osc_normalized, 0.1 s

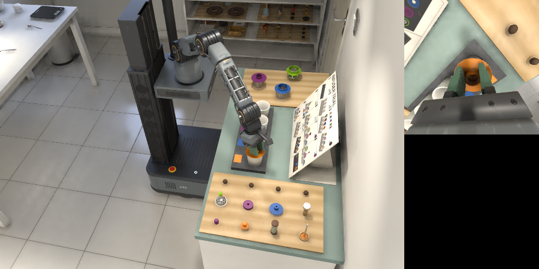R 469 -453 101, 21 -15 -97, -56 -83 1, 29. Base. Camera 541 -1440 1268, -20 65 -73, 97 22 -8

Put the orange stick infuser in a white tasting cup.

[-0.003, 0.003, -0.005, 0.000, 0.000, 0.000, 0.51, 0.000, 0.000, 0.000]
